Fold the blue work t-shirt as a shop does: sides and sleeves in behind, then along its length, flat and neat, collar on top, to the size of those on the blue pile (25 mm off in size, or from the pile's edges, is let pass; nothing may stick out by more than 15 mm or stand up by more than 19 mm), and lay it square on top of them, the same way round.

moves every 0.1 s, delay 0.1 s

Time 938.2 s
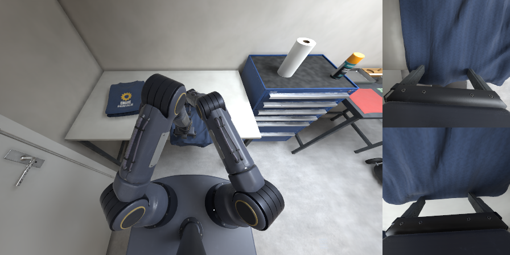C557 R499688414500591542400500499109e518590328 L490690352499598521600502492109e483560309 E500557

R502487498499499500500 L500489500501501500500
R502486498499498500500 L499489499
R503486496499494500500 L499489499500504499500
R506485494499491499500 L498488499500507499500
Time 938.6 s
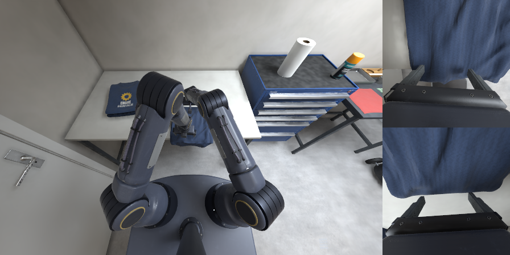C557 R499683414499591541400500497109e519586327 L490686352500598521600502492109e482557307 E500557

R510484491498489499500e516483499 L497487498501510499500
R514482488498487499500e521479498 L495486496502512499500
R518481484498486500500e527476497 L493485496502513499500
R521481480498485499500e532475496 L491485495501514499500
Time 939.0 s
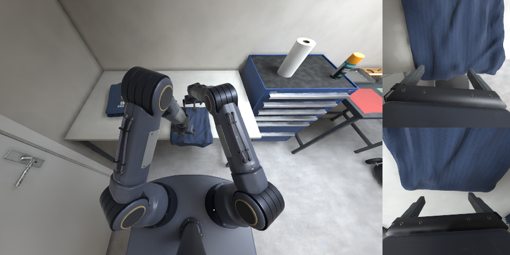C557 R503677411494592538402501482109e526578326 L489680352504597522598501479109e475553306 E500557

R524482477497485499500e535474493 L490485494501515499500
R525483474497485499500 L489486493502515499500
R525484471497485499500 L489486493502515499500
R523486469497485499500 L489488493501515499500
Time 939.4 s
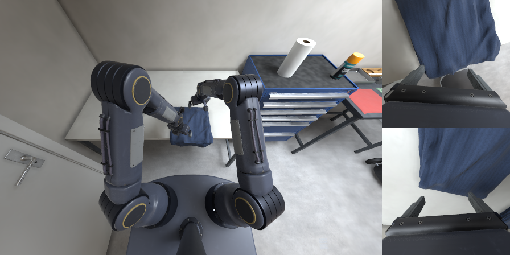C557 R512670402487594533408501461109e540567323 L485675350510597523591500459109e463548304 E500557

R519489469497485499500 L489490492501515499500
R515492468498484499500 L490492492502516499500
R510496468500483498500 L492494492504516501500
R507498468503482496500 L493496493505517503500
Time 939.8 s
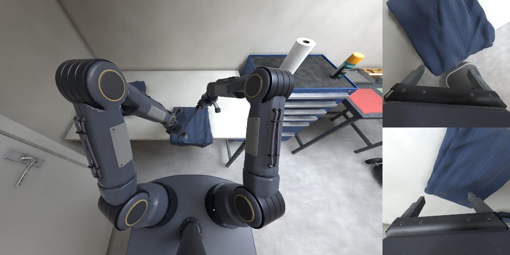C557 R520665390482595526419501442109e553559318 L481671347516596522580500440109e450545302 E500557

R504500468506482495500 L495497492506518504500
R503500467507482495500 L494497492507518504500
R503500465506482495500 L494498491507518504500
R503500465506482495500 L495498491507517504500
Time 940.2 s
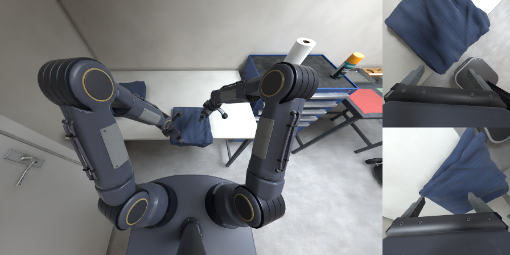C557 R523665376481594528437510423109e558553311 L478669344518595526562510422109e447544300 E500557

R503500466506483496500 L496498492507516504500
R503501466506484496500 L496498492506516504500
R504502465506484496500 L497499491506516504500
R503502466505485496500 L496499491506514503500
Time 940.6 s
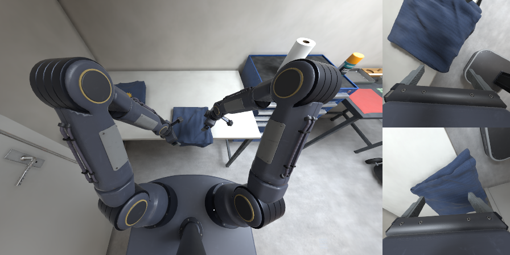C557 R524665362479593532459521411109e560547305 L476669341519593530540521411109e447542297 E500557

R503501468505486496500 L497499492506513503500
R502502470505487496500 L498499493505512503500
R502503471504488496500 L498499493505512503500
R501503473504489497500 L498499493504511502500
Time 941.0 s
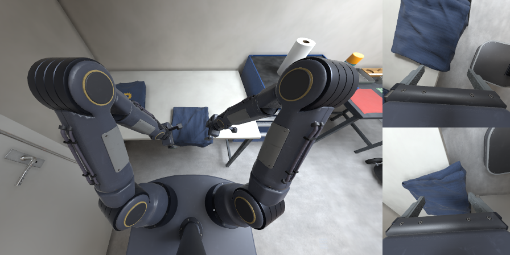C557 R525666349478591535479530407109e558543299 L475668338521592534521529407109e450541295 E500557

R501502476504490498500 L498499493504510502500
R501502479503491498500 L499499494504508502500
R502502481502493498500 L500500495503507502500
R501502484502494498500 L499500496502506502500
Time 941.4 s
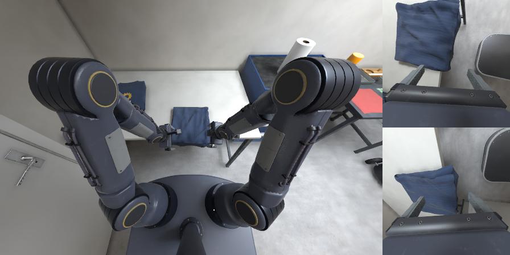C557 R526668340476590536494536407109e553541296 L474668336524590536506536407109e453540294 E500557

R500501490 L499500497
L500499498501501500500
R501500499500500500500
hold
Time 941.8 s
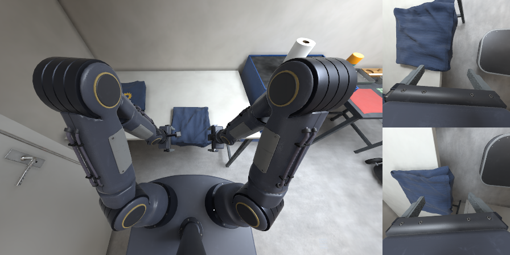C557 R526668335475590536500537407109e550540294 L474668335524590536500538407109e454540293 E500557

R500499499
R499499499 L500500499
R498502499501500500500 L500502499501500499500
R497505499502499501500 L501505500502500499500
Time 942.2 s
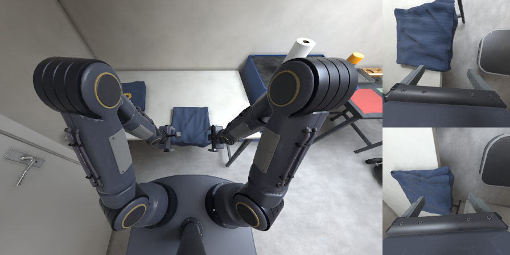C557 R526668335475590536500537407109e550540294 L474668335524590537500538407109e455540293 E500557

R496507499503499501500 L502507500503501499500
R495508500504499502500 L503508500504501499500
R494509500505499502500 L502509500504501498500
R494511500505499502500 L502510500505501497500
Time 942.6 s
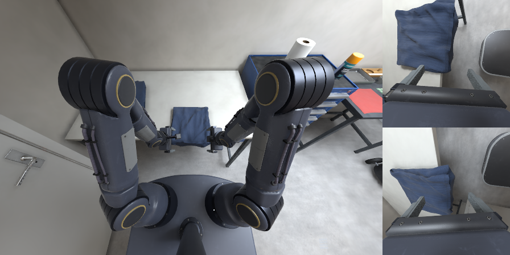C557 R525671335474588539500541409109e544543298 L475671335526588540500541409109e461543297 E500557

R495512501506499502500 L502512500506501497500
R495512501506499503500 L502513500506501498500
R495513500506499503500 L502514501506502498500
R495515500507498503500 L502514501507502497500
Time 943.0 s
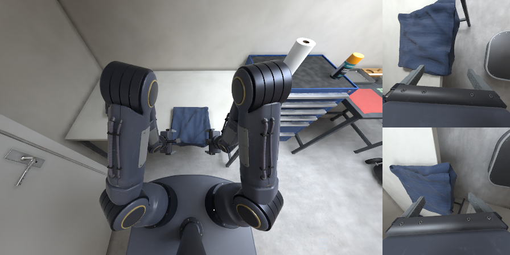C557 R523676336470584546500548412109e535549305 L476676336530584546500548412109e470550304 E500557

R495515501508498502500 L503515501508501497500
R496516501508499501500 L503516501508501498500
R497517501508499501500 L503517501508501499500
R498517502508499502500 L502517501508501499500
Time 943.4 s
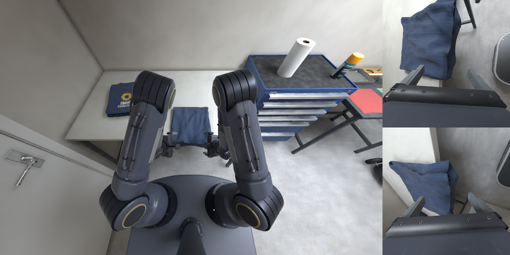C557 R521683337467578554501557418109e526561314 L477683337533578554500557418109e478562314 E500557

R498517502509499502500 L502517501509501499500
R498517501509499501500 L502516502509501499500
R498516501509499501500 L502516502509501499500
R498514502508499501500 L502515502508501498500
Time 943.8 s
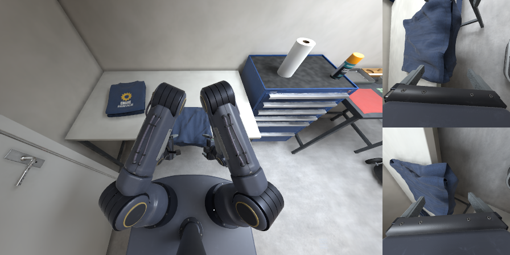C557 R520690338464570562501566425109e520577323 L478690337535570562500566425109e483578323 E500557

R499513503508499501500 L502513502508501498500
R499511503508499501500 L501511503508501499500
R500511503507500501500 L500510503508500500500
R500509503507500500500 L500509503507500500500e494524508
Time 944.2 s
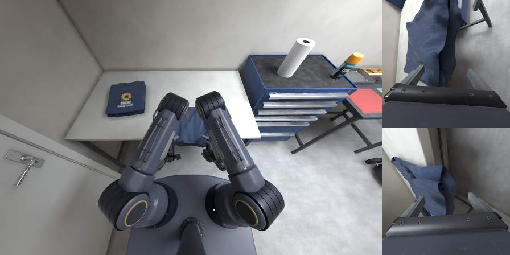C557 R519696339462562569501575433109e517591328 L478695339537562569500575433109e485593328 E500557

R500507504506500500500 L500508504506500500500e489517509
R500506504506500500500 L500507504505500500500e488514508
R500505504505500500500 L500505504505500500500e494513505
R500504503505500500500 L500504503505500500500e497514503
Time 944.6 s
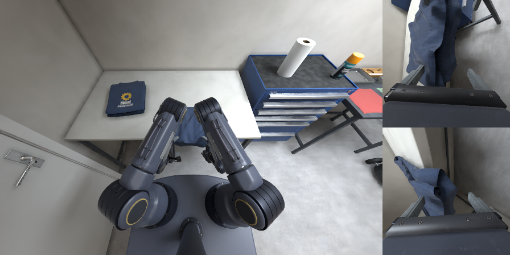C557 R519699341462555574500580440109e516600330 L478699341537555575500580440109e482601331 E500557

R500503503504500500500 L500503503504500500500
R500503502503500500500 L500502502503500500500
R500501501 L500501501
hold
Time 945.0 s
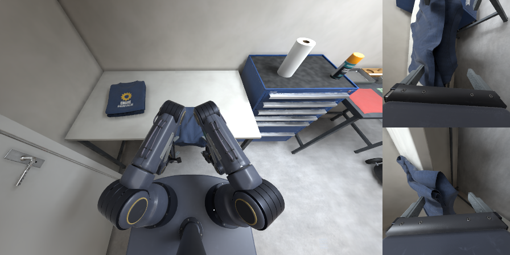C557 R519701342462551577500584445109e516605331 L478701342537551578500584445109e481606332 E500557

hold
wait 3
R500500500501500500500 L500500500501500500500
R500501502503500500500 L500501502503500500500
R500502503504500500500 L500502503504500500500
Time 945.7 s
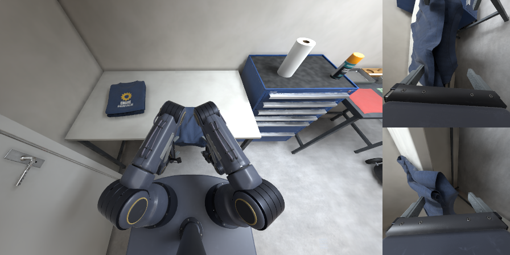C557 R519701343462550578500584446109e516606331 L478701343537550578500584446109e481606332 E500557

R500502504504500500500 L500502504504500500500
R500502506505500500500 L500502506505500500500
R500501508506500500500 L500501508506500500500
R500501509507500500500 L500500509507500500500
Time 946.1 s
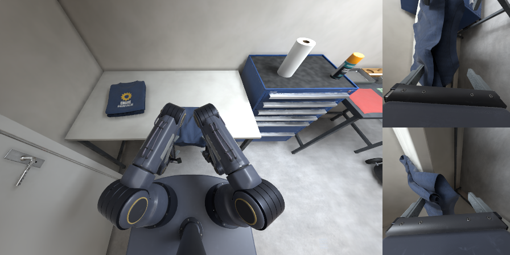C557 R519702345462545581500587451109e516609331 L478702345537546581500587451109e481610332 E500557

R500499510507500500500 L500500510507500500500
R500499512507500500500 L500499512507500500500
R500498513507500500500 L500498513506500500500
R500497514506500500500 L500497514506500500500
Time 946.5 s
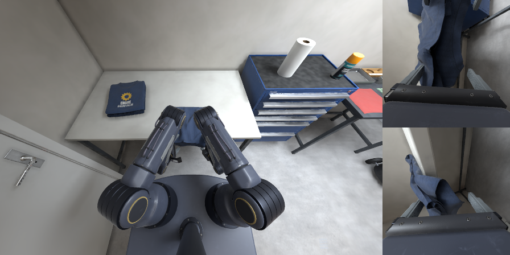C557 R519702349462537585500592460109e516613331 L478702349537537585500592460109e481614333 E500557

R501496515505500500500 L500496514506500500500
R501496515504500500500 L500496514505500500500
R500497514504500500500 L500496514503500500500
R500497512 L500497513502500500500
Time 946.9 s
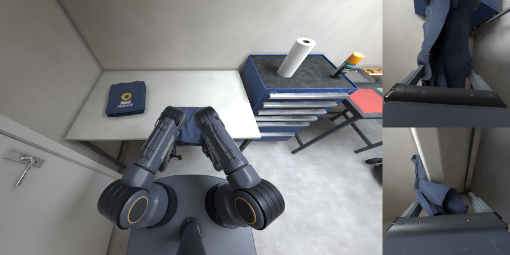C557 R519701356462531587500594467109e517614331 L478701356537530588500595467109e480615333 E500557

R500497511502501500500 L500497512502500500500
R500496510502500500500 L500497510502500500500
R500497507502500500500 L500497507
R500498503 L500498503501500500500
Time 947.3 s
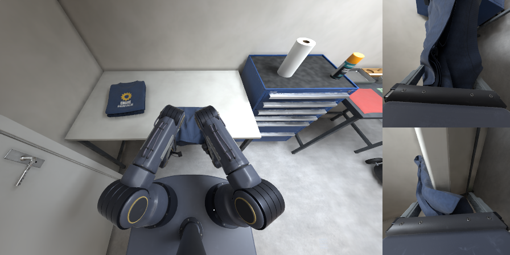C557 R519700361462528588500595470109e517613332 L478700361537528588500595470109e480613333 E500557

hold
hold
hold
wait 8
R500497499 L500497499
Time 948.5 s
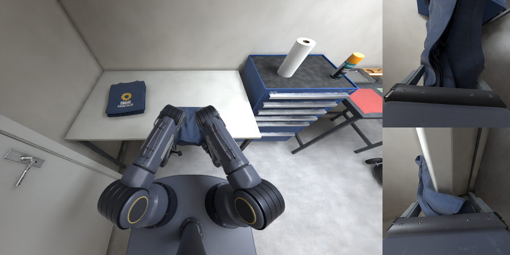C557 R519700362462527589500596471109e517613332 L478700362537527589500596471109e480613333 E500557

R500495498 L500495498500500500497
R500494496 L500493496
R500494493500500500495 L500494493500500500495
R500495490 L500495490
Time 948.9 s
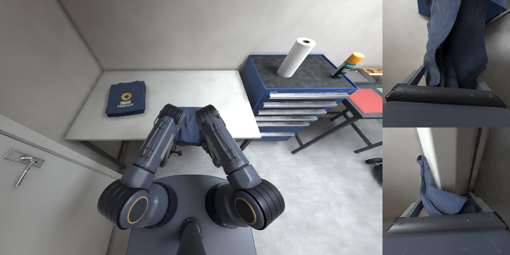C557 R519698361462527589500596471109e517612332 L478698361537527589500596471103e480612333 E500557

R500495488500500500487 L500496488500500500492
R500495487 L500496487
R500495487500500500488 L500495486500500500488
R500495487 L500495486
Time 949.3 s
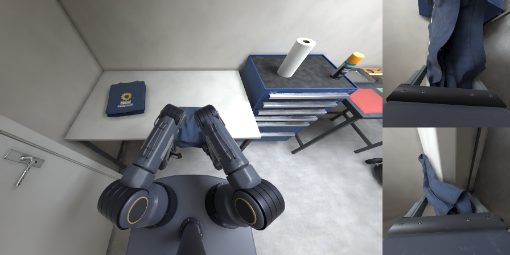C557 R519696356462527589500596471090e516611331 L478696356537527589500596470089e481612333 E500557

R500495486500500500486 L500495487501500500486
R500495488 L501494488
R500494489500500500487 L501494489500500500487
R500494492 L500494492
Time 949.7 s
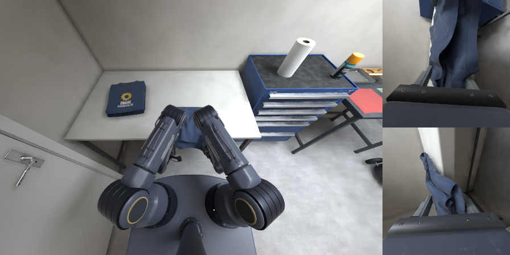C557 R519694351462527588500596470063e516612331 L478694351537527589500596471063e481612332 E500557

R500494494501500500489 L500494494500500500489
R500494496 L500494496
R500495497500500500494 L500495498500500500494
R500496499 L500496499
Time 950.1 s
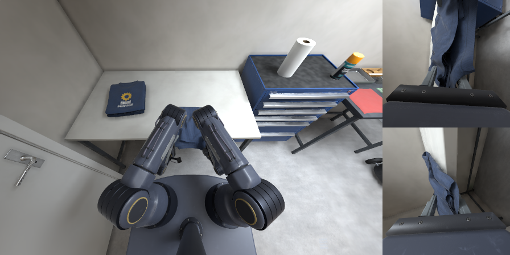C557 R519692349462527589500596471041e515611331 L478692349537527589500596471040e482611332 E500557

R500497499 L500496499
R500498499
hold
hold
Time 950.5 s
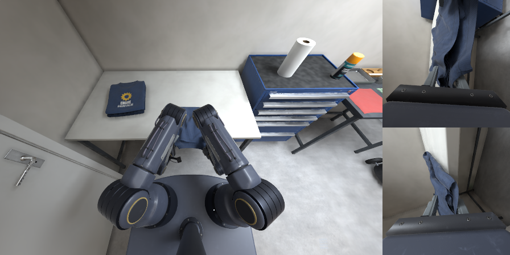C557 R519691349462527589500596471040e515610331 L478691349537527589500596471040e482610332 E500557

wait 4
R500501499500500500493 L500502499500500500493
R500503499500500500485 L500504499500500500485
R500504499 L500504499
R500503499 L500503499
hold
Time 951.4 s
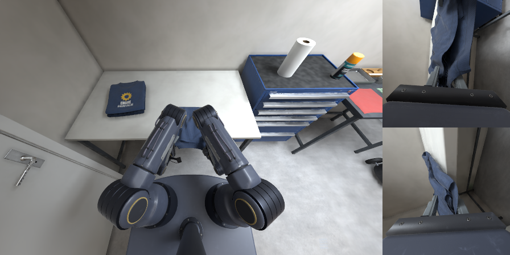C557 R519692349462527589500596471040e515611331 L478692349537528589500596470026e482611332 E500557

hold
R500500498500500500493 L500499499501500500493
hold
L500500498
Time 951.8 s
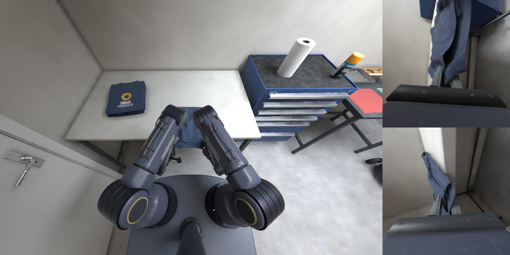C557 R519693349462527589500596471018e515611331 L478693349537527589500596471018e482612332 E500557

hold
hold
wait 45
R500500499500500500492 L500499499500500500493
hold
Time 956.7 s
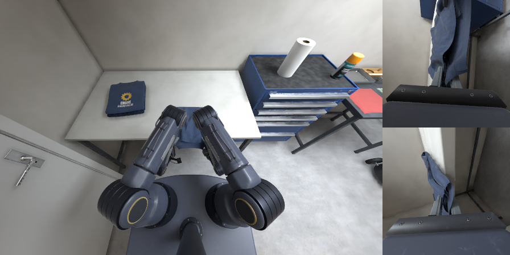C557 R519693349462527589500596471018e515612331 L478693349537527589500596471018e482613332 E500557

L500500499
hold
R500500498500500500496 L500500499500500500495
R500499498 L500499498
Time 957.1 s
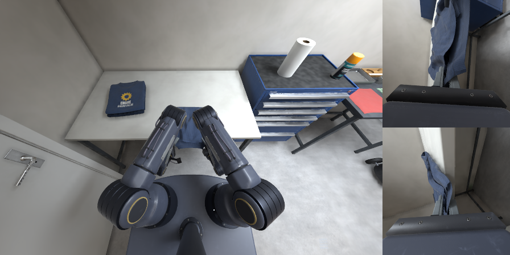C557 R519693349462527589500596471008e515612331 L478693349537527589500596471008e482613332 E500557

hold
L500500498499500500500
hold
hold
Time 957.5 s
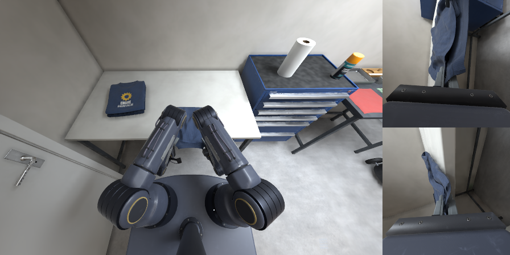C557 R519693349462527589500596471008e515612331 L478693349537527589500596471008e482613332 E500557

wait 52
R500498499499500500500 L500498499498500500500
R500495499498500500500 L500496499497500500500
R500493499497500500500 L500494499497500500500
R500492499496500500500 L500492499497500500500
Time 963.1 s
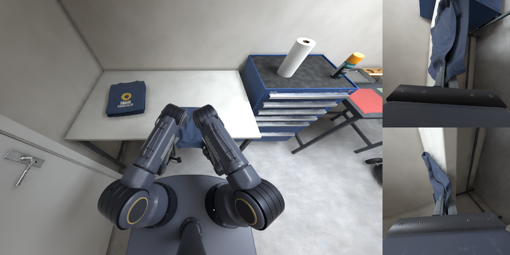C557 R519692349462529588500595469008e515610331 L478692349537529588500595469008e482611332 E500557

R500491500496500500500 L500491499496500500500
R500490500496500500500 L500490500495500500500
R500490500495500500500 L500490500495500500500
R500489500495500500500 L500489500495500500500
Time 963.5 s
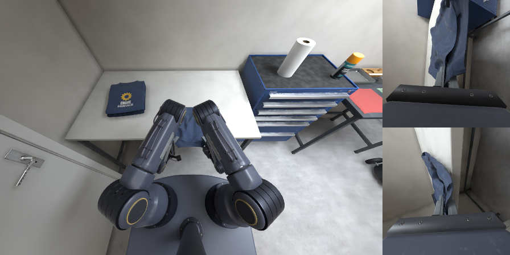C557 R519688349462534586500593463008e515603330 L478688349537534586500593463008e482604331 E500557

R500488500495500500500 L500488500495500500500
R500488500494500500500 L500487501494500500500
R500487500494500500500 L501487500494500500500
R500486501494500500500 L500486500494500500500
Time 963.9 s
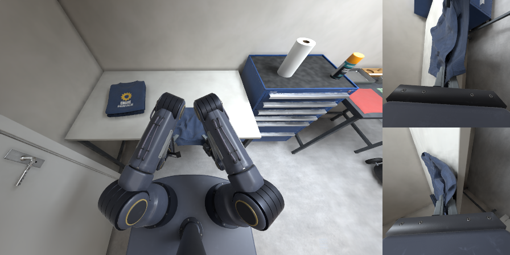C557 R519684349462541583500590456008e516592328 L478683349537541583500590456008e481593329 E500557

R501486500493500500500 L500486500493500500500
R500485500493500500500 L500485501493500500500
R500483500492500500500 L500484500492500500500
R500484501492500500500 L500484500492500500500
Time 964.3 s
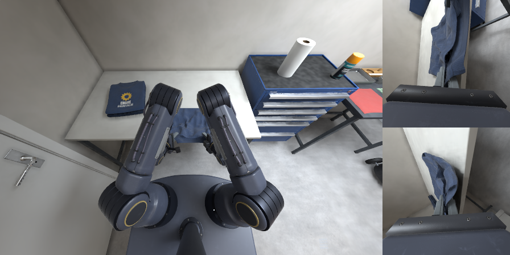C557 R519678350462549579500585447008e518578323 L478678350537549579500585447008e480579325 E500557

R500483502492500500500 L500483501492500500500
R500483502492500500500 L500483502492500500500
R500482502492500500500 L500482502492500500500
R500482501491500500500 L500482502491500500500
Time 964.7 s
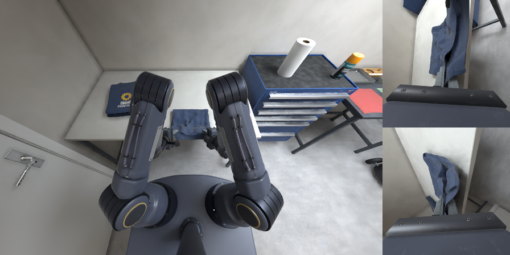C557 R519671351462558572500578438008e524563315 L478671351537558573501578438008e475563316 E500557

R500482502491500500500 L500482502491500500500
R500482503491500500500 L500481502491500500500
R500481503491500500500 L500481502491500500500
R500481502491500500500 L500482502491500500500
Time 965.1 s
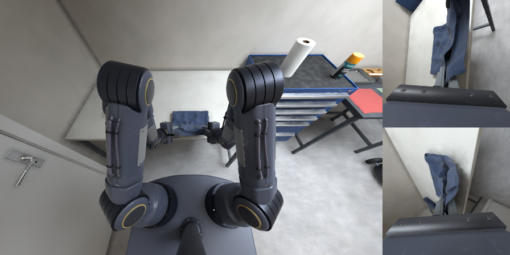C557 R519664352462567564500569428008e533549304 L478663352537566565501569428008e467549304 E500557

R500481502490500500500 L501481503490500500500
R500481502490500500500 L501481503490500500500
R499480503490499500500 L500480503490501500500
R500482502491499500500 L500481502490501500500
